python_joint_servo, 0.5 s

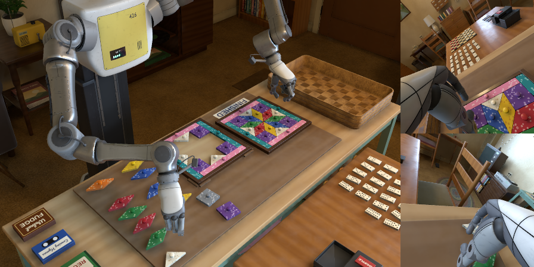R joints 43 38 -44 83 18 -81 83, 770 -313 55, 8 5 -100, 77 -64 3, 10, tips 17 32 122, 18 70 123, 7 46 80, -11 43 71. L joints 101 78 -122 104 -118 33 -109, 616 369 142, 0 0 -100, -100 -9 0, 11, tips 17 -32 122, 18 -70 124, 7 -47 80, -11 -44 71. Torso joints 709. Base. Camera 1460 -905 1092, -57 56 -60, 70 71 0
right.servo_j([0.757, 0.657, -0.762, 1.450, 0.318, -1.421, 1.454])
right.gripper.move(0.010)
right.move_thumb(0.017, 0.032, 0.122)
right.move_index(0.018, 0.070, 0.123)
right.move_middle(0.007, 0.046, 0.080)
right.move_ring(-0.011, 0.043, 0.071)
left.servo_j([1.768, 1.365, -2.135, 1.812, -2.054, 0.581, -1.906])
left.gripper.move(0.011)
left.move_thumb(0.017, -0.032, 0.122)
left.move_index(0.018, -0.070, 0.124)
left.move_middle(0.007, -0.047, 0.080)
left.move_ring(-0.011, -0.044, 0.071)
torso.move(0.709)
base.move(0.000, 0.000, 0.000)

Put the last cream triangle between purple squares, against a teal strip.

right.servo_j([0.818, 0.655, -0.767, 1.183, 0.339, -1.281, 1.429])
right.move_index(0.018, 0.069, 0.123)
right.move_middle(0.007, 0.047, 0.080)
left.servo_j([1.769, 1.366, -2.135, 1.812, -2.052, 0.581, -1.908])
left.move_ring(-0.011, -0.044, 0.070)
